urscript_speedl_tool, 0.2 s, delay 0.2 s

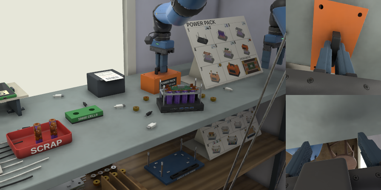R 541 314 1190, 0 100 0, 80 0 60, 94. L 77 333 1174, 0 100 0, -64 0 77, 13. Base. Camera 417, 0 36 93, 100 0 0

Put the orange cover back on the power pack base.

speedl(in_tool([0.000, 0.000, 0.000, 0.00, 0.00, 0.00]), a=5) # right
rq_move(0) # right
speedl(in_tool([-0.001, 0.001, -0.048, 0.00, 0.00, 0.00]), a=5) # left
rq_move(235) # left
set_base([0.000, 0.000, 0.00])
